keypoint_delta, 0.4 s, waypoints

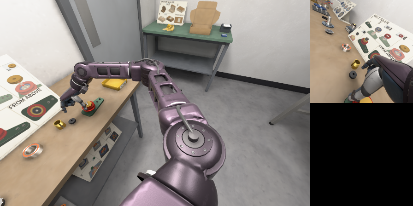R -368 401 323, -4 98 -18, -96 -9 -25, 48, tips 13 -2 105, 12 81 106, 5 36 62, -8 34 56, -18 33 50. Base. Camera 477, 0 74 67, 100 0 0

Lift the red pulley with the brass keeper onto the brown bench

R532502564464484424470481481t500500500i500500500m500500500r500500500l500500500 B500500500
